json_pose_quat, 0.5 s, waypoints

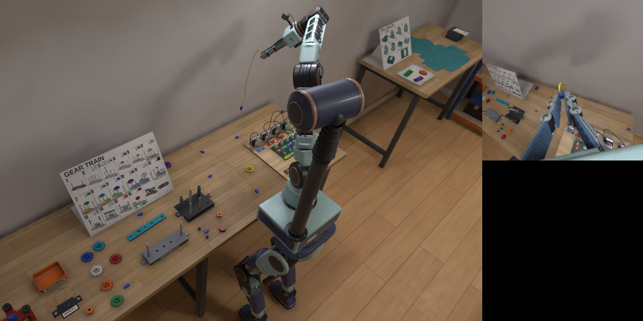R 555 -244 548, 54 40 -74, 60 -80 0, 11. Base. Camera -479 892 1384, 49 -51 -71, -65 -76 9
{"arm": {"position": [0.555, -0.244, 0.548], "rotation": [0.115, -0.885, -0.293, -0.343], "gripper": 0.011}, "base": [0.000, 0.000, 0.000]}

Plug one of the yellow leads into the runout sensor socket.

{"arm": {"position": [0.538, -0.241, 0.549], "rotation": [0.121, -0.880, -0.308, -0.341], "gripper": 0.000}}
